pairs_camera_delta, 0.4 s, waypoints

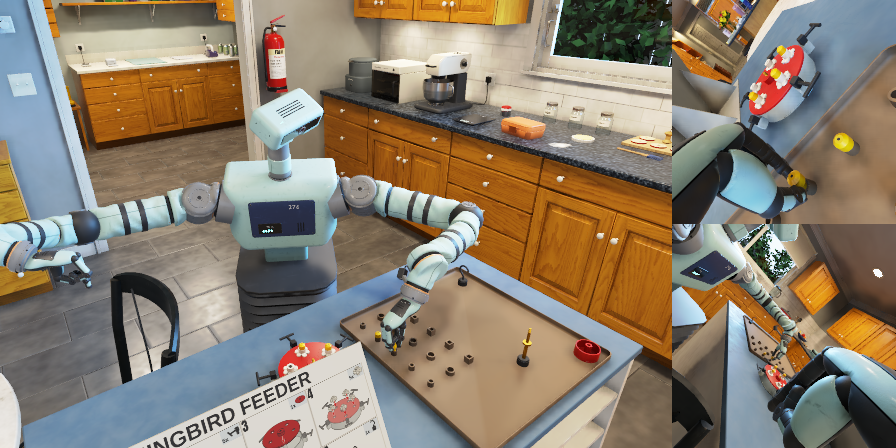R -531 130 978, 43 79 44, 90 -43 -11, 0, tips 18 37 67, 15 40 105, 5 37 63. L 133 277 1046, 7 92 37, 77 -29 57, 3, tips 13 -27 105, 14 -49 106, 6 -37 57. Base. Camera 752, -1 -89 -45

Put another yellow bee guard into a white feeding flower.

R: position x=+0 y=+0 z=+0 thumb thumb_x=+1 thumb_y=+0 thumb_z=+0 index index_x=+0 index_y=+0 index_z=+0 middle middle_x=+0 middle_y=+0 middle_z=+0 | L: position x=+2 y=+4 z=+1 rotation rx=+4.6 ry=-1.6 rz=+3.1 grip=-3 thumb thumb_x=+1 thumb_y=-4 thumb_z=-1 index index_x=+1 index_y=+4 index_z=-1 middle middle_x=+0 middle_y=+0 middle_z=+0 | base forward=+0 left=+0 turn_left=+0.0
